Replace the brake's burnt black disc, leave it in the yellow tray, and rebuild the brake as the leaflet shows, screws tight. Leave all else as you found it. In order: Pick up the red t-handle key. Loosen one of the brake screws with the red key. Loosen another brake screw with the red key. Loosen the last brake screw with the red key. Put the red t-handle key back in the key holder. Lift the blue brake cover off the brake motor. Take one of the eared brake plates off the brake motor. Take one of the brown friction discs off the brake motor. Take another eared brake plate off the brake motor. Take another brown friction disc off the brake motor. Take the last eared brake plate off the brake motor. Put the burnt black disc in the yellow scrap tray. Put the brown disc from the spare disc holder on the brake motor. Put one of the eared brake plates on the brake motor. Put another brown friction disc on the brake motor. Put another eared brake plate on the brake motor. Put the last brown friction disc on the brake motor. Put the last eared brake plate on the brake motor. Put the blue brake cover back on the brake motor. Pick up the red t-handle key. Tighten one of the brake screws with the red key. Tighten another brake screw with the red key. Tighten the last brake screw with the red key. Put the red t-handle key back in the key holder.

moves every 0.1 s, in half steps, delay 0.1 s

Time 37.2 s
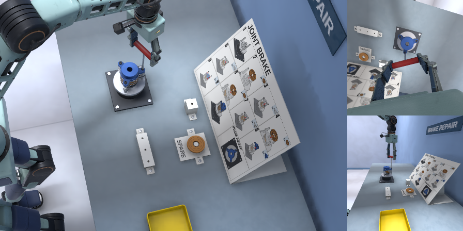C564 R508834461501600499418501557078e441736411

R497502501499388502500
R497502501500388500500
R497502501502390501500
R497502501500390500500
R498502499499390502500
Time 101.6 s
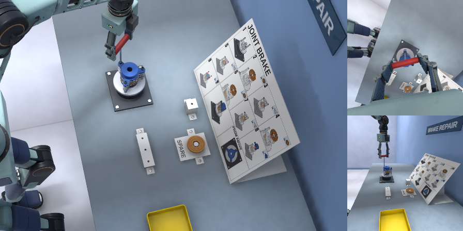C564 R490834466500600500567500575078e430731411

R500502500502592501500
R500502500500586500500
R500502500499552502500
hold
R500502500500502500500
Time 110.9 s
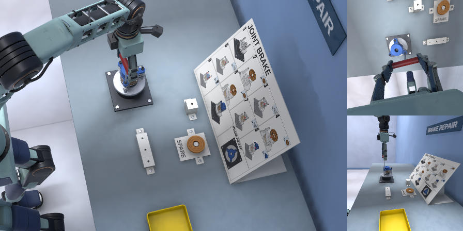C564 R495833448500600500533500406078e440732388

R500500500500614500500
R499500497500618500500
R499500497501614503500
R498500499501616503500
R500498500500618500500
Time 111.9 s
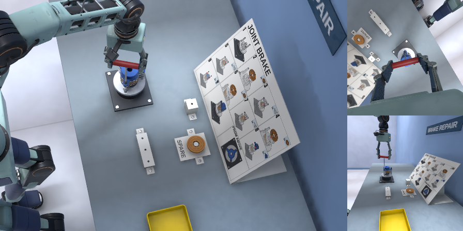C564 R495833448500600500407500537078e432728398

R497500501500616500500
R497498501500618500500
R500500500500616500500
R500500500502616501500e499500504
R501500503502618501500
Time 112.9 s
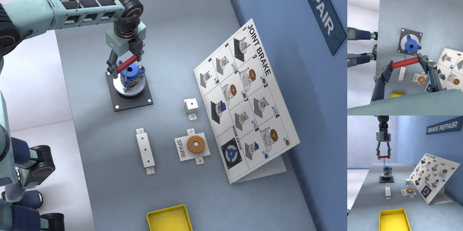C564 R495833448500600500581500559078e428728403

R501500498502616501500
R501498498500610500500
R502500501500566500500
R500500500500522500500
hold
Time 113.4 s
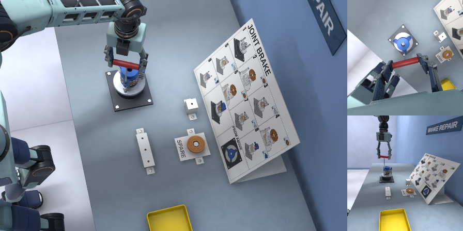C564 R495833448500600500598500478078e427728405

R500500500500500500500
hold
R499502502
R499502502
R499502502
hold
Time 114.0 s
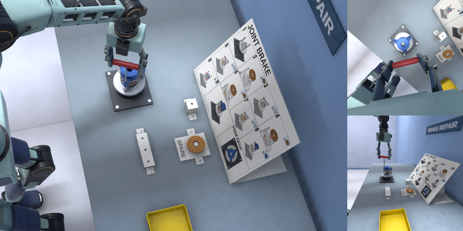C564 R495833448500600500597500478078e427728406

hold
hold
R500502500
R500508500500502500500
R500512500
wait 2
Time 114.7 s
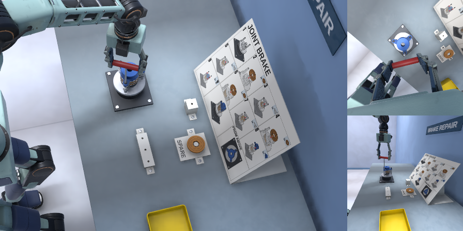C564 R495834448500600500597500477078e427728406

R499502502500452500500
R499502502500406500500
R500502500500388500500
R500502500500388500500
R500502500500390500500
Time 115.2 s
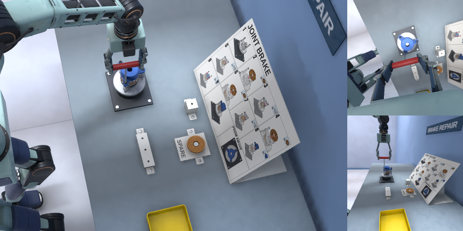C564 R495834449500600500590500543078e429728404

R500502500500388500500
R500502500500388500500
R500502500501388498500
R500502500501386498500
R502502501500390500500
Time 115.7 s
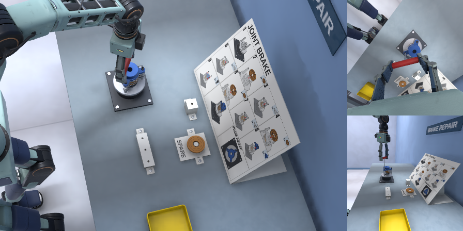C564 R494834448500600500517500599078e430728402

R504502501500390500500
R502502501501390498500e510504482
R500502500501390498500
R502502501500390500500
R502502501500390500500
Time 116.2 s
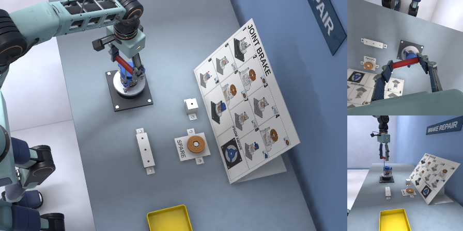C564 R495834448500600500417500555078e433729398

R502502501500388500500
R500502500501390498500
R502500501501388498500
R502500501500390500500
R502502501500388500500
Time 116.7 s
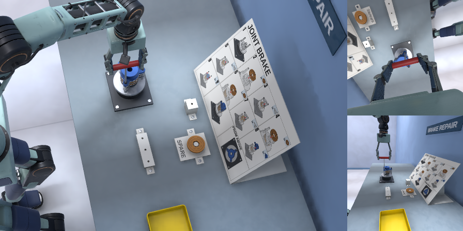C564 R495834448500600500411500454078e436730394

R502502501501390498500
R500500500501388498500
R502500501501386498500
R502500501503388499500e521510471
R502500501503390499500
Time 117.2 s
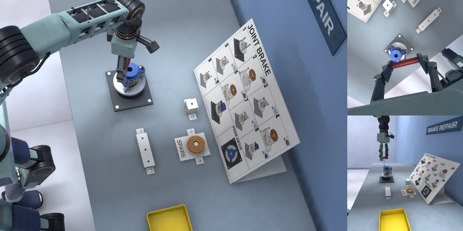C564 R495834448500600499487499401078e439731390

R502500501503398499500
R501500503501434498500
hold
hold
hold
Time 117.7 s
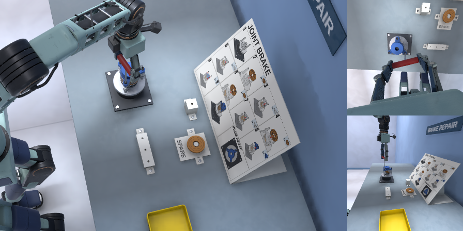C564 R495834448500600499554500416078e443734385

R500494500
R500486500502508501500
R500488500502548501500
R499496497500592500500
R498500499499612502500
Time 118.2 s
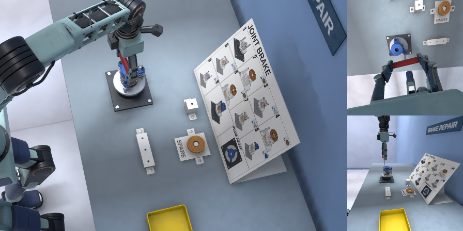C564 R495833448500600501532501405078e441733386

R498500499499618502500
R501500498500618500500
R500500500500618500500
R498498499499618502500
R498498499499618502500
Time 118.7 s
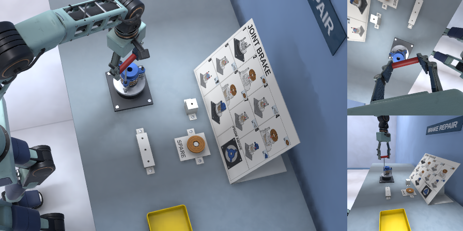C564 R495833448500600500429500429078e436730392

R500500500500618500500
R497500501500618500500
R498500499502616501500
R500500500502616501500
R500500500501618503500
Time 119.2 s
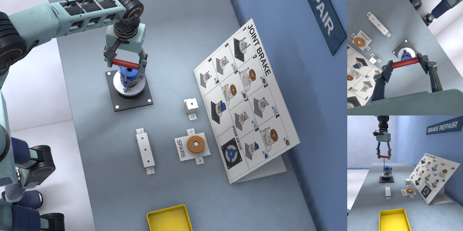C564 R495832448500600500406500533078e432729397

R499500502499616502500
R499500502499616502500
R499498502500618500500
R500498500500618500500
R500500500502616501500
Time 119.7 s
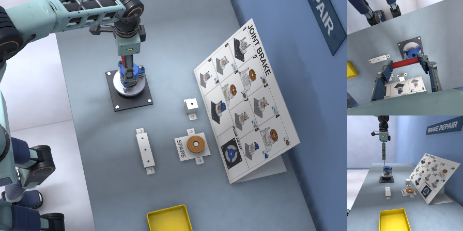C564 R495832448500600500499500600078e429728401

R502500501502618501500
R500500500500616500500
R500500500500616500500e499498504
R500500500500616500500
R503500499502616501500
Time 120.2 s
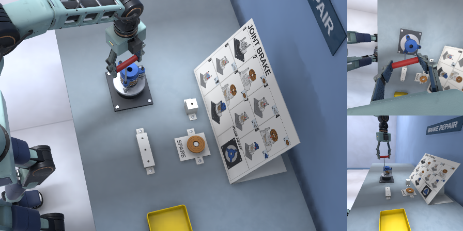C564 R495832448500600500584500554078e428728403

R499498502502610501500
R500498500500568500500
R500500500500524500500
hold
hold
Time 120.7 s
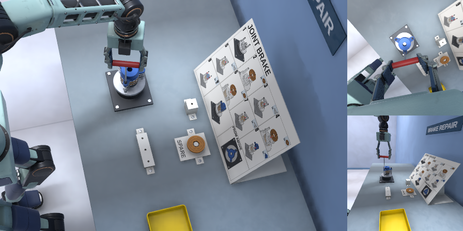C564 R495832449500600500600500493078e427728404

R500502500
R500506500
R500510500
R500512500
R500508500
hold
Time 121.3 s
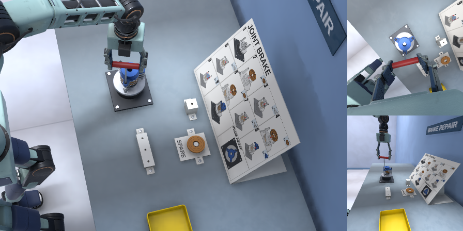C564 R495834448500600500600500493078e428728405

hold
R500502500500452500500
R500502500500402500500
R500502500498382499500
R500502500498382499500
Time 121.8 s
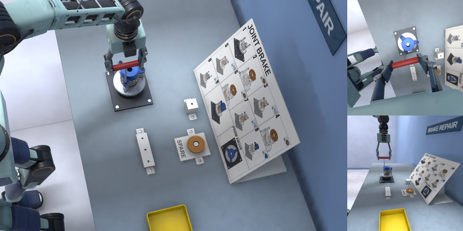C564 R495834448500600500592500540078e428728404

R500502500500382500500
R501502498500382500500
R500502500500380500500
R500502500501380498500
R500502500501384498500
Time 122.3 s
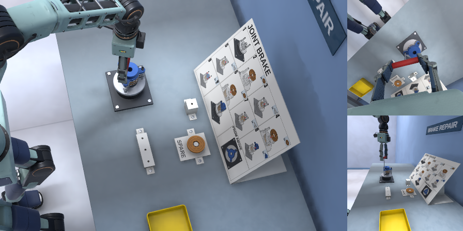C564 R494834448500600500493500600078e430728401

R502502501501382498500
R502502501498382499500
R502502501500380500500
R502502501500380500500e514504479
R502502501501384498500
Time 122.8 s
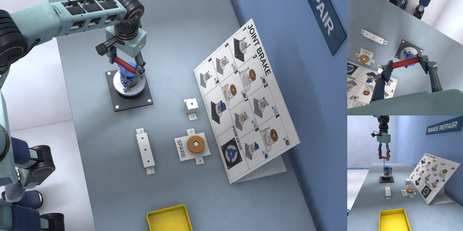C564 R495834448500600500412500547078e432729398

R502502501501382498500
R502502501500380500500
R502502501500384500500
R500502500501382498500
R500502500501382498500
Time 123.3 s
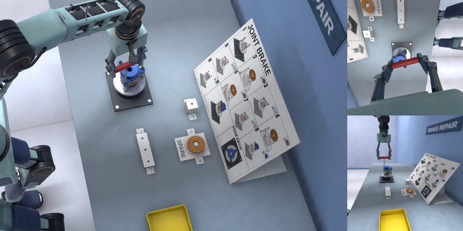C564 R495834448500600500419499441078e436730394

R500502500500382500500
R502502501500382500500
R500502500500384500500
R500502500500382500500e528516470
R500502500500388500500
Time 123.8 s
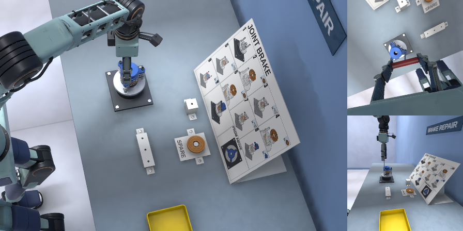C564 R495834448500600499518499402078e440732388

R500502500502434501500
R500502500502478501500
R500502500
R500502500500500500500
R500500500
R500494500
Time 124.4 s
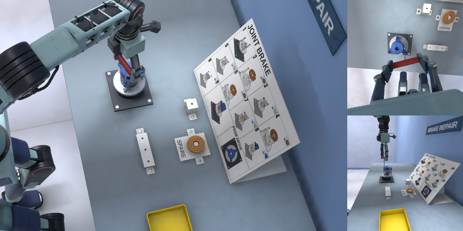C564 R495834448500600500557500418078e444734384

R500488500500510500500
R500488500500550500500
R500496500500594500500
R500500500501614503500
R498498499501618503500
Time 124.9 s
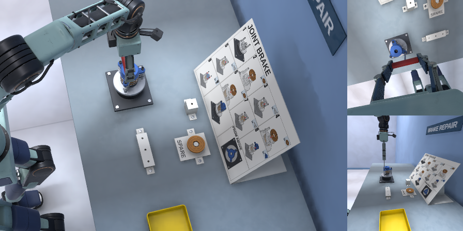C564 R495833448500600500501500400078e440732388

R500498500500616500500
R500500500498614499500
R500500500499616502500
R498500499501618503500
R498500499500616500500
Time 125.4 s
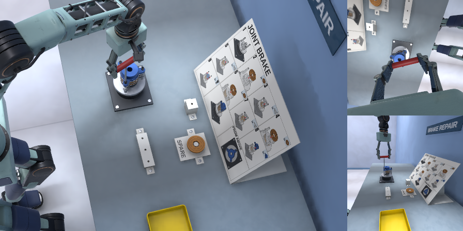C564 R495832448500600500416500445078e435730393

R500498500500618500500
R500498500500616500500
R500500500499616502500
R499500502501618503500
R500500500502618501500
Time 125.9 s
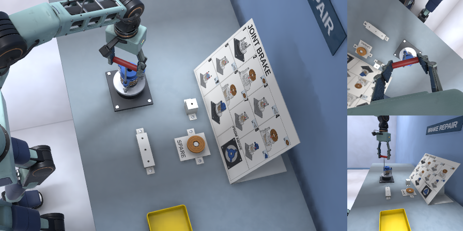C564 R495832448500600500420500560078e432729398

R500500500500618500500
R500500500500616500500
R499500502500616500500
R500500500502616501500e496500505
R500500500502616501500
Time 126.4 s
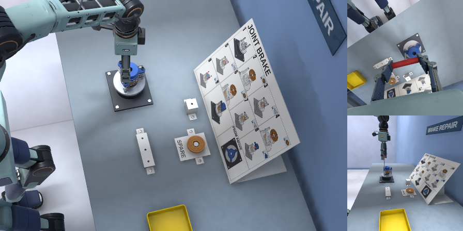C564 R495832448500600500519500598078e429728401

R501498498501618503500
R499498502499618502500
R500500500500618500500
R500500500500616500500
R500498500500610500500
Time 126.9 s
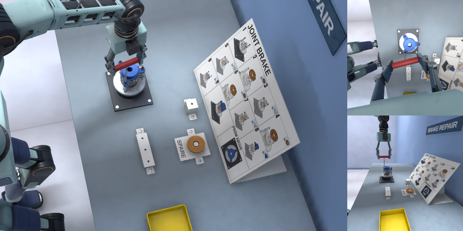C564 R495832448500600500597500526078e428728404

R502500501500568500500
hold
hold
R498500499500500500500
hold
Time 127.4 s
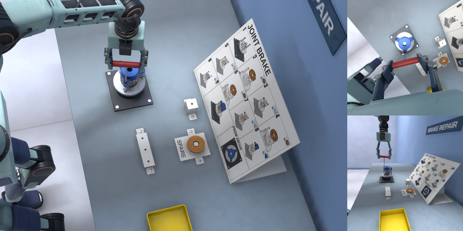C564 R495832448500600500600500496078e427728404

hold
hold
R499500502
R499502502500502500500
hold
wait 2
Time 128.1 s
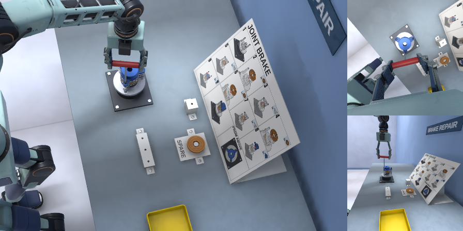C564 R495833448500600500600500495078e427728404

hold
R502502501
R502506501
R500510500
R498508499
R500504500
hold
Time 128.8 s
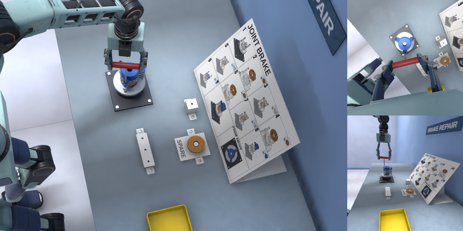C564 R495834448500600500600500495078e428728405

hold
R500502500500450500500
R500502500500400500500
R500502500500382500500
R500500500500382500500
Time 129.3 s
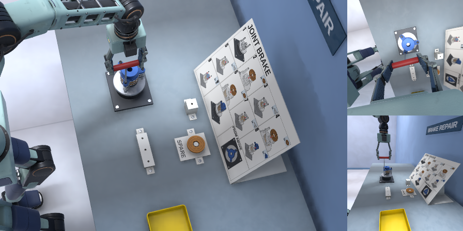C564 R495834448500600500586500552078e429728403

R500500500501382498500
R500500500501380498500
R500500500500380500500e512502483
R501500503498382499500
R500500500500384500500
